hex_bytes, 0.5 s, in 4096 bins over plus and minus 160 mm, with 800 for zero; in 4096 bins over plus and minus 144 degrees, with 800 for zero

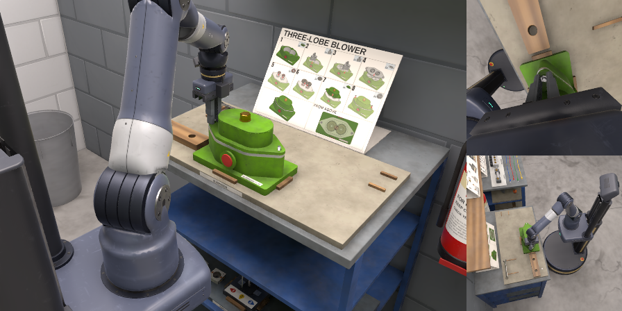R -52 558 1096, -1 100 1, 66 0 75, 12. Base. Camera 685, 0 53 85, 100 0 0

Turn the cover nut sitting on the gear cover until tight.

8058008018007FEA59FFF800800800
